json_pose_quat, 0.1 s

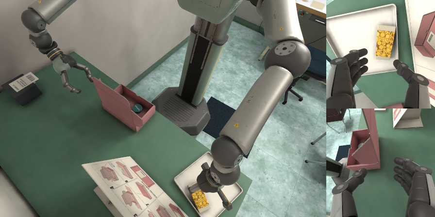R 656 -211 944, -7 73 -68, 100 4 -5, 61, tips 0 -40 145, 23 38 146, 0 38 146, -23 39 146. L 651 443 864, 1 0 -100, 88 -48 1, 59, tips 0 39 145, 23 -38 147, 0 -37 147, -23 -38 147. Base. Camera 867 364 1577, -46 -30 -84, -63 78 7
{"right": {"position": [0.656, -0.211, 0.944], "rotation": [0.307, -0.642, -0.653, -0.260], "gripper": 0.061, "thumb": [0.000, -0.040, 0.145], "index": [0.023, 0.038, 0.146], "middle": [0.000, 0.038, 0.146], "ring": [-0.023, 0.039, 0.146]}, "left": {"position": [0.651, 0.443, 0.864], "rotation": [0.005, 0.861, 0.509, 0.004], "gripper": 0.059, "thumb": [0.000, 0.039, 0.145], "index": [0.023, -0.038, 0.147], "middle": [0.000, -0.037, 0.147], "ring": [-0.023, -0.038, 0.147]}, "base": [0.000, 0.000, 0.000]}

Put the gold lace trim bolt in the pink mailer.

{"right": {"rotation": [0.307, -0.641, -0.653, -0.260]}, "left": {"position": [0.650, 0.443, 0.864], "thumb": [0.000, 0.040, 0.145]}}
